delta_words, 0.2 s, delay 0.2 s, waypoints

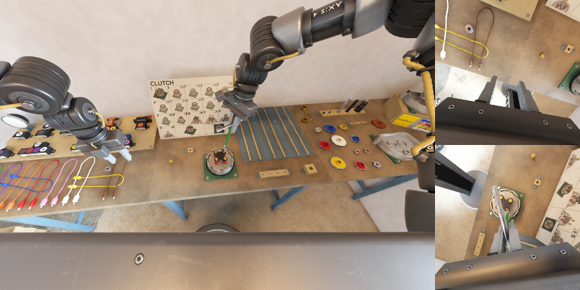R 56 407 375, -19 97 -15, -61 0 79, 8. L -345 446 262, 0 100 0, 98 0 22, 43. Base. Head 0 54. Camera 639, 0 81 58, 100 0 0

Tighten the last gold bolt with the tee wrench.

R left 17 down 1 near 13 tipaway 4 tipright 5 close 8 L right 0 tipaway 0 B500500500
